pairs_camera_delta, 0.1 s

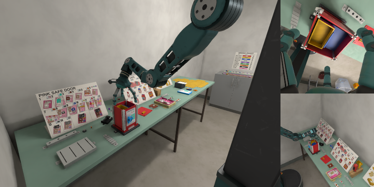R -109 41 863, 1 93 37, 69 -27 67, 141, tips 0 -76 153, 70 40 153, -69 40 153. Base. Camera 559, 1 -94 -35

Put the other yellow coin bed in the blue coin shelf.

position x=-7 y=+2 z=-6 rotation rx=-0.6 ry=-0.1 rz=+0.3 grip=-4 thumb thumb_x=+0 thumb_y=+1 thumb_z=+0 index index_x=-4 index_y=-2 index_z=+0 middle middle_x=+4 middle_y=-2 middle_z=+0 | base forward=+0 left=+0 turn_left=+0.0
